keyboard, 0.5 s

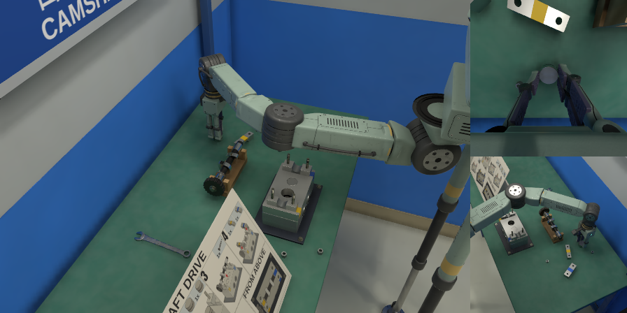R -85 906 1146, 0 100 0, -37 0 -93, 33. Base. Camera 945, -2 67 74, 100 3 0

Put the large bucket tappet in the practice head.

> d15 r73 s24 x9
